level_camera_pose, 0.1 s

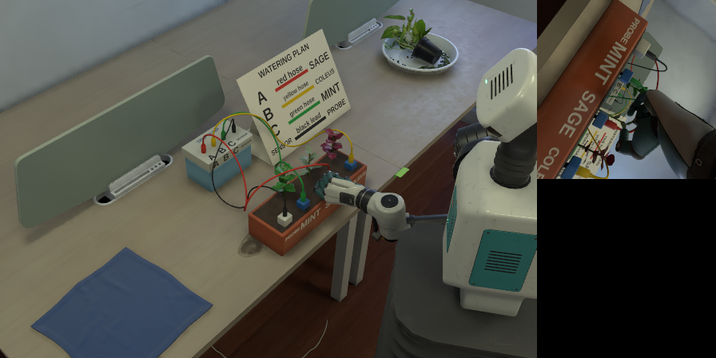R 167 1147 1253, -17 15 97, -98 0 -17, 15, tips 17 26 106, 17 68 108, 6 43 74, -10 40 66, -21 39 59. Base. Camera 1296, 0 68 74, 100 0 0
R542787563483515597402500483015t500500500i500500500m500500500r500500500l500500500 B500500500

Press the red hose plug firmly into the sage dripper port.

R541788567483515597402500483015
